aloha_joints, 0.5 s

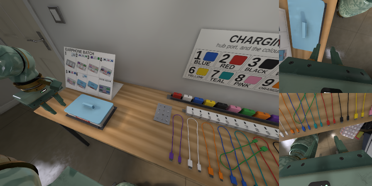R joints 121 108 -95 135 140 -128 74, 304 -439 931, 1 0 -100, 0 -100 0, 56. L joints 102 108 -79 136 137 -118 -22, 304 438 932, 1 0 -100, -100 1 -1, 34. Torso joints 220. Base. Camera 196 28 1256, 67 24 -70, 34 -94 0
[1.779, 1.877, -1.376, 2.365, 2.389, -2.068, -0.382, 0.31, 2.120, 1.877, -1.654, 2.365, 2.445, -2.225, 1.292, 0.51, 0.220, 0.000, 0.000, 0.000]

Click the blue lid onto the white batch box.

done
